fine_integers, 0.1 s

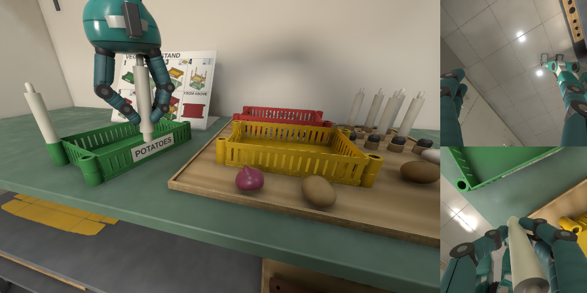R 459 -150 989, 0 -2 -100, -3 -100 2, 10, tips 0 -14 145, 12 15 147, -12 13 146. L 234 521 1116, 0 0 -100, 0 -100 0, 126, tips 0 75 145, 12 -74 147, -12 -74 147. Base. Head -42 24. Camera 176 -62 1051, 68 -61 -41, -67 -74 0
45946,-14962,98874,31191,-535,-42,1038,0,-1352,14486,1151,1499,14659,-1151,1293,14600,23425,52144,111557,-31401,19,24,12610,0,7513,14545,1152,-7404,14655,-1152,-7405,14655,0,0,0,-7334,4185

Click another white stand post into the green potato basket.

49298,-10111,98888,31228,-512,74,0,0,1354,12992,1151,-896,13562,-1152,-735,13651,23411,52169,111607,-31415,16,1,12610,0,7514,14545,1152,-7404,14655,-1152,-7405,14655,-1,-4,-1,-7328,4183
